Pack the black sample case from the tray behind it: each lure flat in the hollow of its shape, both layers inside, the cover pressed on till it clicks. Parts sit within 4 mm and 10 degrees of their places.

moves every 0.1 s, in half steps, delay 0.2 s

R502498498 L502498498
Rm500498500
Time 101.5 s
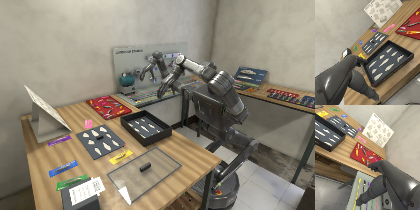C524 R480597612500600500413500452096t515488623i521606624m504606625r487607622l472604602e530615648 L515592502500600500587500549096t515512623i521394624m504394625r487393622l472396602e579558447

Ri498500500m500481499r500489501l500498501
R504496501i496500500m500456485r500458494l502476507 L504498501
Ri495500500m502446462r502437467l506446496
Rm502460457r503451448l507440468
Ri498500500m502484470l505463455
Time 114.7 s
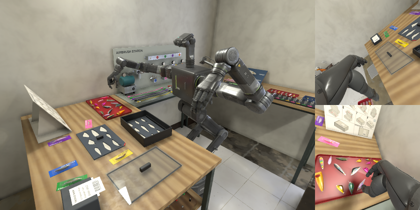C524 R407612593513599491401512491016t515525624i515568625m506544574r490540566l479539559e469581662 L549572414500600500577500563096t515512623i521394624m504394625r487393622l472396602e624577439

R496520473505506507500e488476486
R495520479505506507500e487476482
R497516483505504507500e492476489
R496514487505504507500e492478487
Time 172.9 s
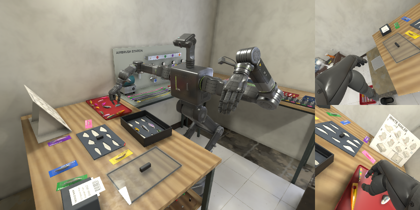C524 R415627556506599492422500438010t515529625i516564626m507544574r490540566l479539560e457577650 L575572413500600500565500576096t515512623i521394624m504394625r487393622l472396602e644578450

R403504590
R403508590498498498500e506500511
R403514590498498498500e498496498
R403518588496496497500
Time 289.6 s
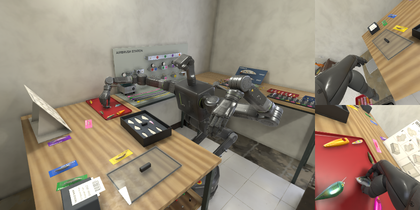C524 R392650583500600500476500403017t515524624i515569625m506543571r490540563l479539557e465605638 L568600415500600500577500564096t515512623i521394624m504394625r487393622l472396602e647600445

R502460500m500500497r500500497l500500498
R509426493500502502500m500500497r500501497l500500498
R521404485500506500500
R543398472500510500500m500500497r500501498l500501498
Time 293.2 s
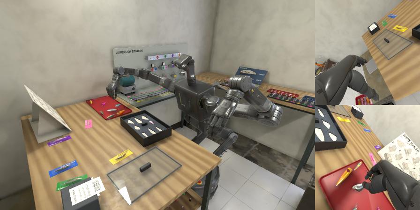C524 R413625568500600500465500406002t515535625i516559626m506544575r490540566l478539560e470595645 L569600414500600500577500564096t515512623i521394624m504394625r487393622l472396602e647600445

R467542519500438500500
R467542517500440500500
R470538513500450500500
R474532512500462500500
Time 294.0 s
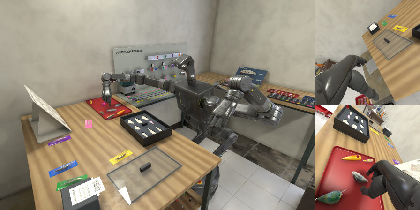C524 R402640573500600500524500403024t515520625i515574626m507544575r490540566l478539560e461601627 L568600414500600500577500564096t515512623i521394624m504394625r487393622l472396602e647599445

hold
hold
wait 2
R515510492500500502500e505500517
R527524484e506504525
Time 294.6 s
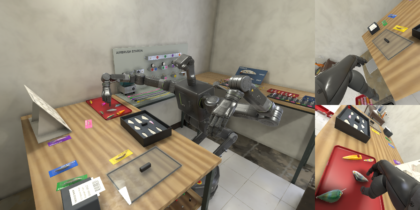C524 R402640573500600500524500403024t515520625i515574626m507544575r490540566l478539560e461601627 L568600414500600500577500564096t515512623i521394624m504394625r487393622l472396602e647599445

R527538486e504510523
R517540493498498500500
R509536497
R504524501t500505500i500496500
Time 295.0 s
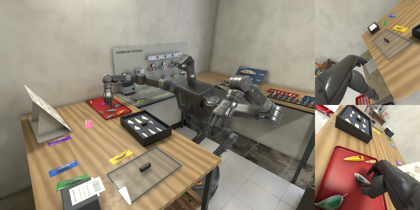C524 R406646570499600500525500403024t515520625i515574626m507544575r490540566l478539560e462603631 L569600415500600500577500564096t515512623i521394624m504394625r487393622l472396602e647600445

R502514500t500507500i500494500
R502506500i500494500
Rt500505500i500494500
Rt500504499i500495499m500500499
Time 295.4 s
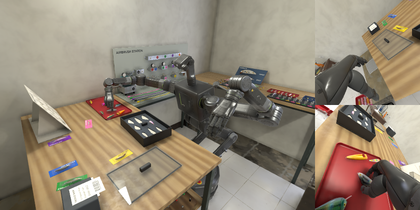C524 R406650570499600500525500403018t515524625i515570626m507543575r490540566l478539560e462605632 L568600415500600500577500564096t515512623i521394624m504394625r487393622l472396602e647600445

Rt501508498i501492498m500500497r500500498l501500498
R500500502t501509498i502491498r500500497
Rt501511498i502490498m500500497l501500497
Rt501510498m500500497r500500497
R502490502m500500497r500500497l500500498
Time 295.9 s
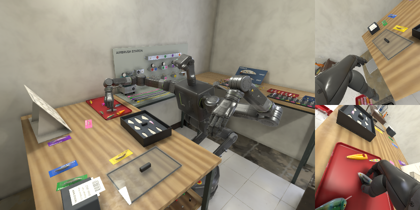C524 R406650570500600500525500403016t515525625i515569626m507544571r490540563l479540557e462605632 L568600414500600500577500564096t515512623i521394624m504394625r487393622l472396602e647600445

R502474502m500500497r500500497l500500498
R498464502500512500500
R492470499500534500500m500500497r500500497l500501498
R490482500500554502500
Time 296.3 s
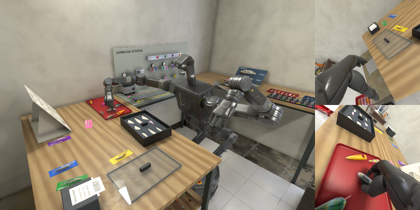C524 R406646570500600500523500403016t515525625i515569626m507544568r491540560l479540555e462603632 L568600414500600500577500564096t515512623i521394624m504394625r487393622l472396602e647600445

R489492502500568502500m500500497r500501497l500501498e524484550
R494496501500574500500
R496498499498574500500m500501498r499501499l500501498
R498498500498574500500
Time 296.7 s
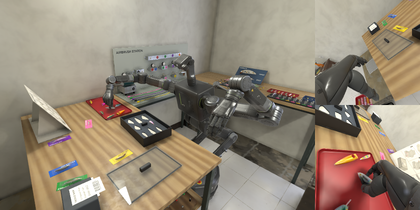C524 R404644570499600501480501402016t515525625i515569626m507544564r491541557l479541552e467601641 L568600415500600500577500564096t515512623i521394624m504394625r487393622l472396602e647599445

R496498501498576500500m500501499r499501499
R496500501500576500500
R496500499500576500500e505476505
R498500500500574500500
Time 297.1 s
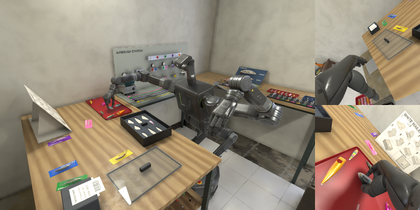C524 R403645570500600501430500429017t515525625i515569626m507545563r490542556l478542551e470599646 L568600415500600500577500564096t515512623i521394624m504394625r487393622l472396602e647599445

R498502500498572502500
R498512502500558502500
R498522502500532500500
R498526502500512500500t500505499i500495499r500501500
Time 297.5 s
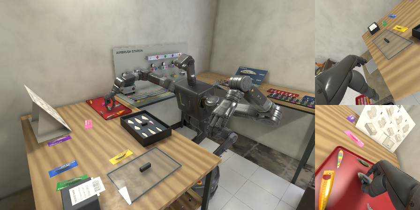C524 R402646570499600500407499462017t515525625i515569626m507545563r490542556l478542551e470595644 L568600414500600500577500564096t515512623i521394624m504394625r487393622l472396602e647599445

R500518502t500499500i500499500r500500499e496500497
R502506502i500501500r500499500e498498498
Rt500499500i500502500r500499500e498498498
Rt500498500i500502500
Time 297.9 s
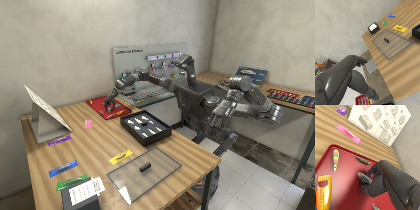C524 R402650570499600500406499467019t515524625i515570626m507545563r490541556l478542551e469595644 L568600415500600500577500564096t515512623i521394624m504394625r487393622l472396602e648599445

Rt500497500i500503500r500501500
Rt500496500i500504500
Ri500504500
R502500500506500501500i501504500
R502500498519502507500
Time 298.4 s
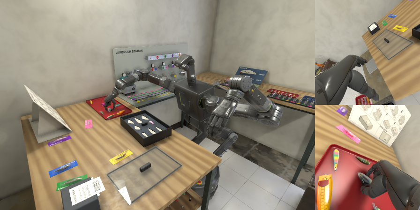C524 R402650570499600500406500467025t515520625i515574626m507545563r490542556l478542551e469595643 L568600414500600500577500564096t515512623i521394624m504394625r487393622l472396602e647599445

R503500494533500511500
R503502492544500515500e481470442
R504502490550500518500e480464432
R503504492554500519500t500502500i499499500m500499511r500498510l501497508e479474428
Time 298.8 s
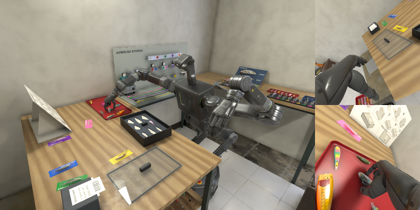C524 R402650569491597524406500467026t515519625i516576626m507545563r490542556l478542551e467592637 L569600414500600500577500564096t515512623i521394624m504394625r487393622l472396602e647599445

R503504494554500519500t500507499i499494499m500499510r500499509l501498507e477494430
R503506496554500519500t501510498i500491498m500500503r500500503l500499503
R503504496546500517500t501507499i501492499m500500497r500500497l500500498
R503502496536500514500t501501500i500501500r500500497l501500498
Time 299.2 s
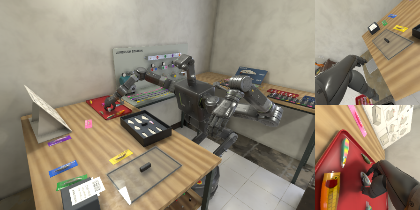C524 R402650569482583553406500467018t514524624i515571625m507544572r490541564l479539557e462589623 L568601414500600500577500564096t515512623i521394624m504394625r487393622l472396602e647600445

R504502499523500508500t500503500i500498500m500500497r500501497l501501498e491510466
hold
Rt500502500l500501499
Rt500502500m500500501
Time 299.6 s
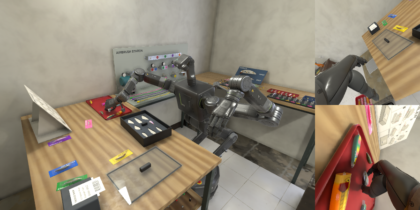C524 R402651568477571567406500467017t515525624i515571625m507544567r490541560l479540554e461590616 L569600414500600500577500564096t515512623i521394624m504394625r487393622l472396602e647599445

Rt500503500r500500501
hold
Ri500497500l500500501
R500496502498500500500t501504499
R499488504488500496500i501496500
R499476504475500492500
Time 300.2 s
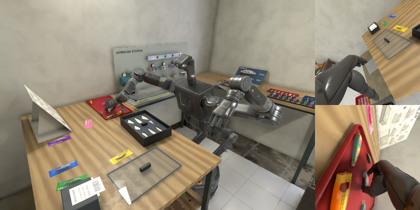C524 R402651568477571567406500467017t514525624i515571625m507544568r490541560l479541555e461590616 L569600414500600500577500564096t515512623i521394624m504394625r487393622l472396602e647599445

R502466502459500488500
R502462500448500482500
R502464500441500478500e521508570
R500466498439500478500e523510570
